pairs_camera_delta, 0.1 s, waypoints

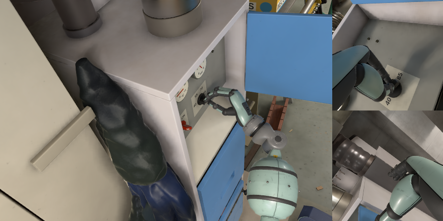R 483 -343 719, -93 36 0, -24 -63 73, 96, tips 15 -12 123, 21 106 124, 4 106 125, -13 107 122. L 140 -29 846, -82 -7 57, 5 98 18, 0, tips 16 -42 122, 16 -58 125, 4 -55 123, -12 -53 122. Camera 1897, -19 -66 -73

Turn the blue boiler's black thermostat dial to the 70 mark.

R: position x=-2 y=+0 z=+1 rotation rx=-0.1 ry=+0.0 rz=+0.0 | L: position x=-3 y=+1 z=+2 rotation rx=-7.8 ry=-3.0 rz=+4.8 thumb thumb_x=+2 thumb_y=-24 thumb_z=-12 index index_x=+4 index_y=+21 index_z=-9 middle middle_x=+1 middle_y=+5 middle_z=-3 ring ring_x=+0 ring_y=+1 ring_z=+0
